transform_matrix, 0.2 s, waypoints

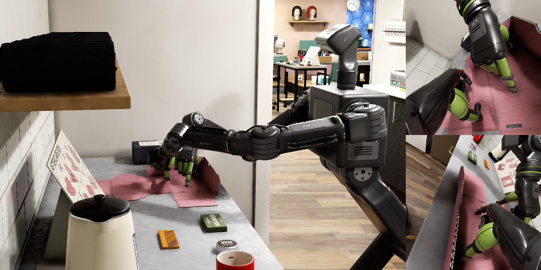R 528 -158 12, 2 0 -100, 35 94 1, 72, tips 15 -13 123, 16 105 123, 7 44 74, -10 40 66, -21 39 59. L 636 -112 40, 20 -13 -97, -21 96 -18, 33, tips 17 -15 112, 15 -82 112, 6 -43 74, -10 -40 66, -22 -39 59. Base. Camera 814 1769 576, -17 -97 -20, -99 17 0
right matrix: -0.935 0.355 0.025 0.528 0.355 0.935 -0.003 -0.158 -0.024 0.006 -1.000 0.012; gripper: 0.072; thumb: 0.015 -0.013 0.123; index: 0.016 0.105 0.123; middle: 0.007 0.044 0.074; ring: -0.010 0.040 0.066; little: -0.021 0.039 0.059
left matrix: -0.956 -0.214 0.201 0.636 -0.243 0.961 -0.135 -0.112 -0.164 -0.178 -0.970 0.040; gripper: 0.033; thumb: 0.017 -0.015 0.112; index: 0.015 -0.082 0.112; middle: 0.006 -0.043 0.074; ring: -0.010 -0.040 0.066; little: -0.022 -0.039 0.059
base: 0.000 0.000 0.000

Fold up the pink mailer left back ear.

right matrix: -0.938 0.347 0.009 0.525 0.347 0.938 -0.006 -0.158 -0.011 -0.002 -1.000 -0.003; gripper: 0.057; thumb: 0.015 0.006 0.127; index: 0.018 0.091 0.127; ring: -0.010 0.040 0.065
left matrix: -0.966 -0.168 0.195 0.635 -0.197 0.970 -0.143 -0.120 -0.165 -0.176 -0.970 0.025; gripper: 0.036; thumb: 0.015 -0.012 0.112; index: 0.015 -0.082 0.113; middle: 0.006 -0.043 0.075; ring: -0.010 -0.040 0.067; little: -0.021 -0.039 0.060
base: 0.000 0.000 -0.001
